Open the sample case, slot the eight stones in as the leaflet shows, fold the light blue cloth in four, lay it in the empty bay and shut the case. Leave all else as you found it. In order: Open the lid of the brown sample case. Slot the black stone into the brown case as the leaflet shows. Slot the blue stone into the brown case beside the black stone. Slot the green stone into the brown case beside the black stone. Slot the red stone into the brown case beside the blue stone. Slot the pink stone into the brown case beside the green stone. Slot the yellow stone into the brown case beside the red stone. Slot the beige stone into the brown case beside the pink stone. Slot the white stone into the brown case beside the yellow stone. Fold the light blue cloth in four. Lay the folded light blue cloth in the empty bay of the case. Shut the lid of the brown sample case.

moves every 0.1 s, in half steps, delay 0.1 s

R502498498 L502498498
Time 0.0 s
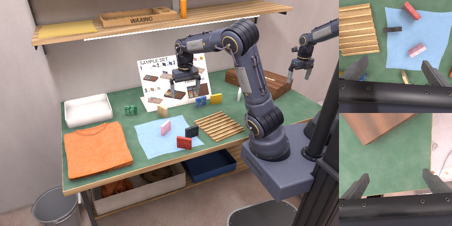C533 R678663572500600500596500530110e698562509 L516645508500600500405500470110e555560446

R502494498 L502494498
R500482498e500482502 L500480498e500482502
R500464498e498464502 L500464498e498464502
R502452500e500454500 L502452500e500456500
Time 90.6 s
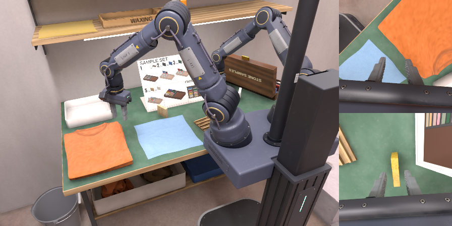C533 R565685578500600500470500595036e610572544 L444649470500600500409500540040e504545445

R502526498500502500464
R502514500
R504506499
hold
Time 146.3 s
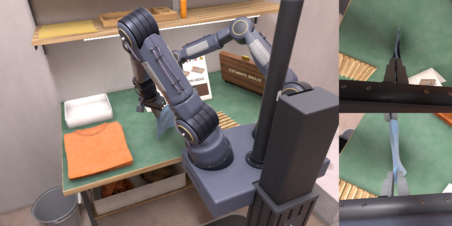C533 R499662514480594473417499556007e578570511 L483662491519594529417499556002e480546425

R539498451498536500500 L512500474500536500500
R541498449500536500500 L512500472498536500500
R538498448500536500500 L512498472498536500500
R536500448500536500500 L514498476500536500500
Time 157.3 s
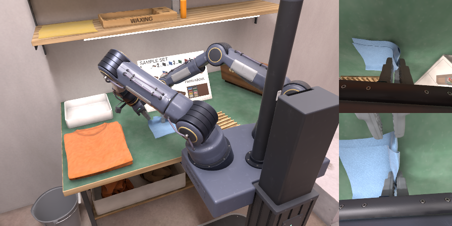C533 R486695528487599495463500593003e553592503 L466681521545587519463500593013e454580450

R507440483 L475440457490484514500
R507434483 L482450452487478518500
R508426487 L486456450485476519500
R508416489 L486456448483474521500
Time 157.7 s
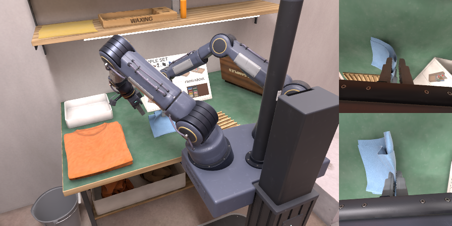C533 R487681525487599495463500593003e556581501 L461670511532593516449502586013e461565443

R511412490 L486456448483474521500
R523416492 L486456448485476521500
R546424495500498500500 L486454446483476521500
R572440497 L486454448483476521500
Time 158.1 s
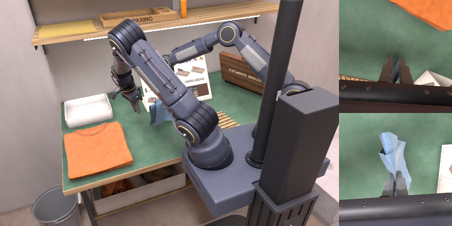C533 R492663523487599495463499593003e564568498 L457660499514599509433502574013e472553436

R593462502500496498500 L488458451485478519500
R606478506500496498500 L489466457486482516500
R608486506500496500500e573454499 L493476471492488511500
R608486506500496500500e574458497 L497484482495492507500
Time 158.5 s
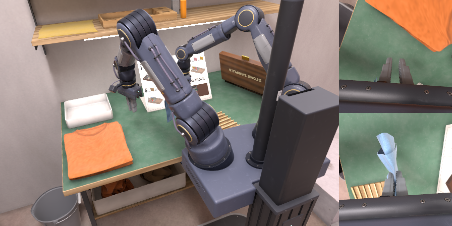C533 R514657524487599495460499592003e581556498 L454653490501600501423500564013e479547431

R610484505498496498500e576462496 L498492490
R612486505498496498500e578468496
R610488503500494500500
R611488501 L504498499
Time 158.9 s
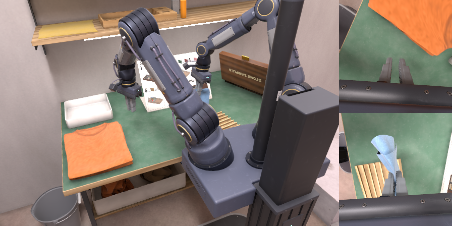C533 R538654525487599494457499590003e599548496 L454652489500600500422500562013e479547431

R609488499500496498500
R609490499500496498500
R611492499500496498500
R611492497500496498500
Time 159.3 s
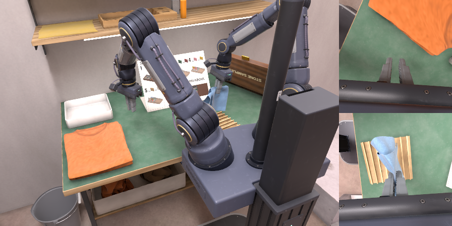C533 R562652525487599494455499589003e616543491 L454652489500600500422500562013e479547431

R611492497500494500500
R609494495
R609494495500496498500
R612494493500496498500
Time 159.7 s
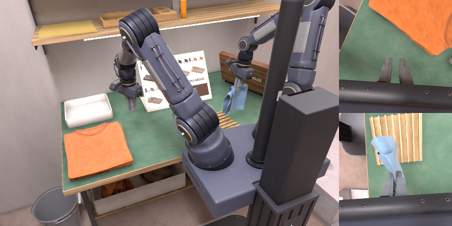C533 R586651524487599494452499588003e631541482 L454652489500600500422500562013e479547431

R610496493500496498500
R608496493500496498500
R604494494500496500500
R588496494500496500500
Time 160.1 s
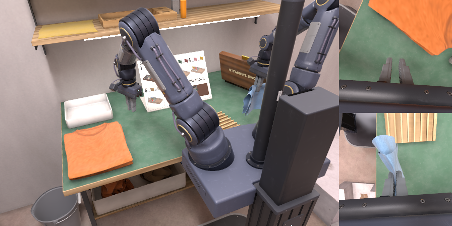C533 R609650522487599494449499586003e639540472 L454652489500600500422500562013e479547431

R562498494
R538498498500498498500
R516498500
hold
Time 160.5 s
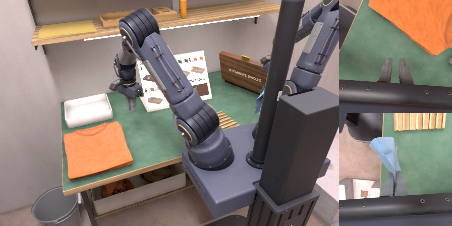C533 R618649522488599493448500585003e640540469 L454652489500600500422500562013e479547431

R502498498
hold
hold
hold
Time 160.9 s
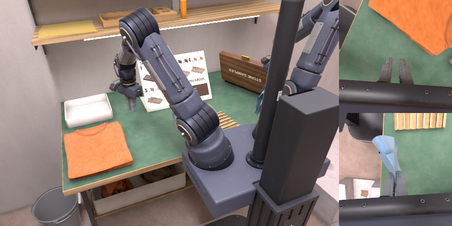C533 R618649522488599493448500585003e641540469 L454652489500600500422500562013e479547431

B500499500
B502494500
B506484500
B510472500
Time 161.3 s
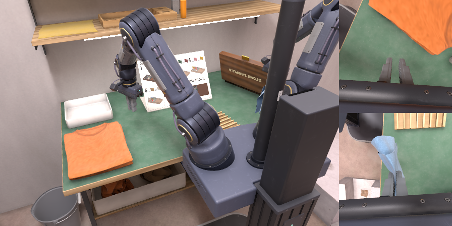C533 R620649524489599493448500585003e643540471 L456652491500600501422500562013e482547433

B513462500
B515454501
B518447501
B520443500
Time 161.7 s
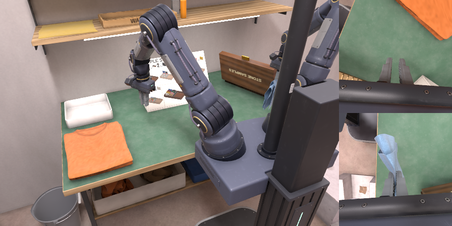C533 R637649537488599493448500585003e659540484 L473652505500600500422500562013e498547446

B521439500
B521439500
B520440500
B519444501
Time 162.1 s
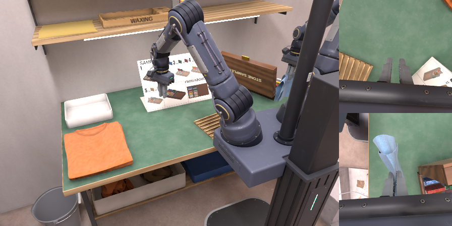C533 R658649556488599493448500585003e680540502 L494652523500600500422500562013e519547464

B517450501
B514459500
B511468500
B508478500
